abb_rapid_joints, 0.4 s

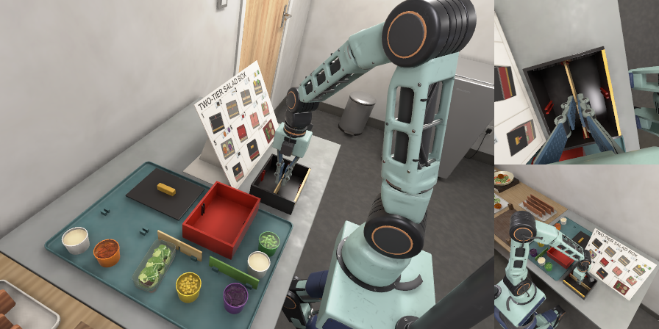R joints 7 13 -32 129 11 41 44, 311 -210 44, -1 1 -100, -100 2 1, 8. Torso joints 302. Base. Camera 207 493 663, 24 -73 -64, -91 -40 12
MoveAbsJ [7.0,13.2,-32.4,129.2,10.7,40.7,44.0], vmax, fine, tool0;
g_MoveTo 7.7;
Set_torso [301.9];
Set_base [0.0,0.0,0.0];

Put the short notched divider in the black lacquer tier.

MoveAbsJ [6.7,12.6,-32.6,129.0,10.2,41.3,44.5], vmax, fine, tool0;
g_MoveTo 16.0;
